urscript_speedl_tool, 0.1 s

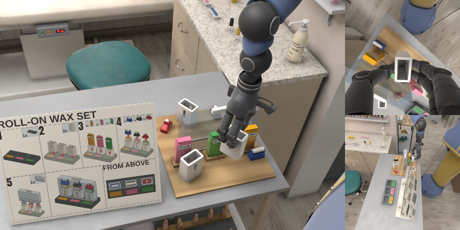R 222 798 747, -2 100 -1, -62 -2 -78, 33, tips 0 -28 176, 15 28 178, -15 28 178. Base. Camera 1831, 4 70 71, 100 -5 0

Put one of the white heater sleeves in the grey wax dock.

speedl(in_tool([-0.002, 0.009, -0.286, 0.00, 0.00, 0.00]), a=5)
rq_move(225)
set_thumb([0.000, 0.000, 0.000])
set_index([0.000, 0.000, 0.000])
set_middle([0.000, 0.000, 0.000])
set_base([0.000, 0.000, 0.00])
